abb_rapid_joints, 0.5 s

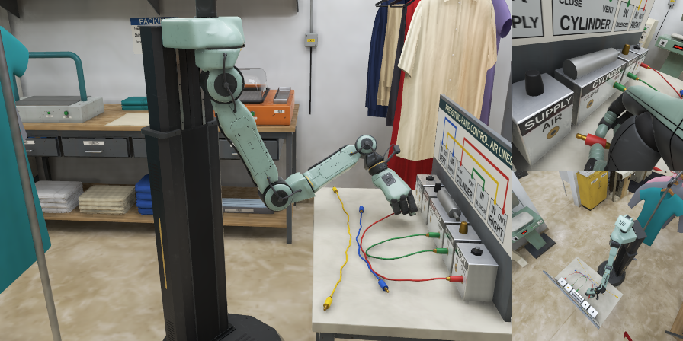R joints -57 18 101 -38 -96 89, 502 418 38, 22 32 -92, 81 -58 -1, 2, tips 23 40 128, 25 68 130, 8 54 76, -14 52 67. Torso joints 575. Base. Camera 1097 -962 707, -64 69 -34, 74 67 -2
MoveAbsJ [-56.9,17.8,100.6,-37.7,-95.9,88.7], vmax, fine, tool0;
g_MoveTo 2.1;
Set_thumb [22.6,39.9,128.0];
Set_index [24.9,68.2,130.4];
Set_middle [8.0,53.9,75.9];
Set_ring [-13.7,52.0,67.4];
Set_torso [575.1];
Set_base [0.0,0.0,0.0];

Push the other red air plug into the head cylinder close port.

MoveAbsJ [-54.0,24.3,90.2,-44.3,-104.8,104.0], vmax, fine, tool0;
g_MoveTo 0.0;
Set_thumb [24.6,51.8,123.0];
Set_index [26.8,57.3,125.4];
Set_middle [8.0,53.9,75.8];
Set_ring [-13.6,52.0,67.4];
Set_base [-0.1,0.0,0.0];
